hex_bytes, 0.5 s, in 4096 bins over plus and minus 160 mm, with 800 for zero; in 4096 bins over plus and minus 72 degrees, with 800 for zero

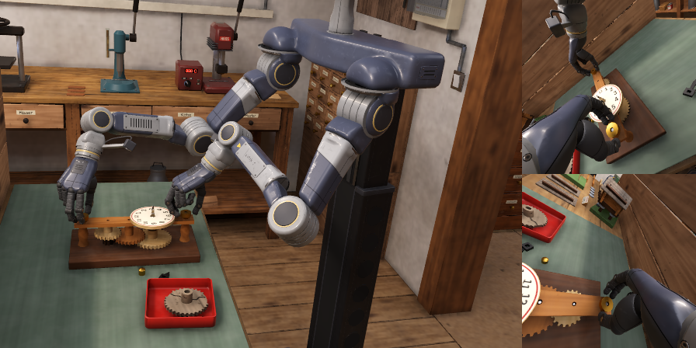R -386 657 1253, -1 100 1, -19 1 -98, 32, tips 15 24 124, 24 71 125, 6 71 125, -10 40 61, -22 40 55. L -138 655 1317, 0 100 1, 97 0 26, 33, tips 15 -23 124, 24 -71 125, 6 -71 125, -10 -40 65, -21 -38 58. Base. Camera 777, 3 38 93, 100 -9 0

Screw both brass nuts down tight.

7EE80B8077EF804577C438008098018027A48027FA79A7F88008068218017EC8318067FC80D7FE805579C487FF7E580080087D8008008778088008008007FC7F1815800800800
